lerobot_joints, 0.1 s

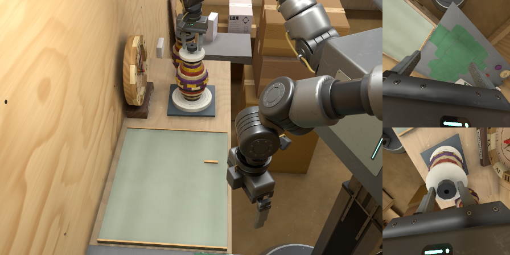R joints -18 135 -53 101 -10 32 -126, 270 -708 282, 0 0 -100, 83 -56 0, 50. L joints 146 0 -136 110 -30 39 -161, 454 59 395, 0 0 -100, 0 100 0, 110. Torso joints 914. Base. Camera 741 461 1091, -26 -66 -70, -93 37 0
{"right_j1.pos": -18.4, "right_j2.pos": 135.5, "right_j3.pos": -53.2, "right_j4.pos": 100.6, "right_j5.pos": -10.2, "right_j6.pos": 31.9, "right_j7.pos": -126.1, "right_grip.pos": 45, "left_j1.pos": 145.6, "left_j2.pos": -0.5, "left_j3.pos": -135.5, "left_j4.pos": 110.2, "left_j5.pos": -30.4, "left_j6.pos": 39.4, "left_j7.pos": -161.1, "left_grip.pos": 100, "t1.pos": 914.1, "forward.pos": 0.0, "left.pos": 0.0, "turn_left.pos": 0.0}

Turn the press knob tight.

{"right_j1.pos": -19.5, "right_j2.pos": 135.8, "right_j3.pos": -54.4, "right_j4.pos": 100.3, "right_j5.pos": -7.3, "right_j6.pos": 32.5, "right_j7.pos": -134.8, "right_grip.pos": 40, "left_j1.pos": 145.7, "left_j2.pos": -0.5, "left_j3.pos": -135.4, "left_j4.pos": 110.2, "left_j5.pos": -30.4, "left_j6.pos": 39.5, "left_j7.pos": -161.1, "left_grip.pos": 100, "t1.pos": 913.6, "forward.pos": -0.1, "left.pos": 0.0, "turn_left.pos": 0.0}
